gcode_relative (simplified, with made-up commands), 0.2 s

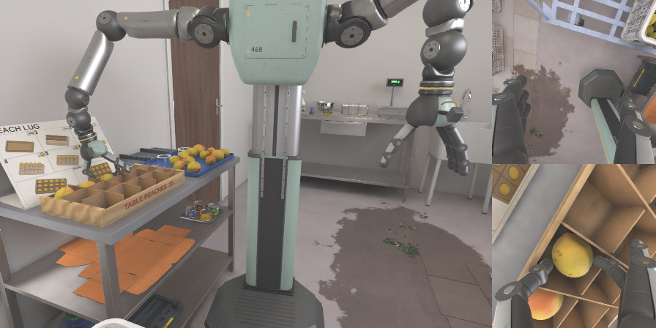R 168 -631 66, -14 24 -96, -46 84 28, 58, tips 0 -40 145, 23 84 143, 0 36 146, -23 88 141. L 431 364 260, 0 0 -100, 0 -100 0, 126, tips 0 76 145, 23 -74 147, 0 -74 147, -23 -74 147. Base. Camera 1098 89 421, -95 -17 -27, -18 98 2

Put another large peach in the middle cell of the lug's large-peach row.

T1 G91 G1 X0.0 Y0.0 Z0.0 A0.0 B0.0 C0.0 S60.9
T1 M100 (thumb) 0.0 -1.5 0.1
T1 M100 (index) 0.0 5.5 -4.0
T1 M100 (middle) 0.0 1.8 0.1
T1 M100 (ring) 0.0 2.6 -2.0
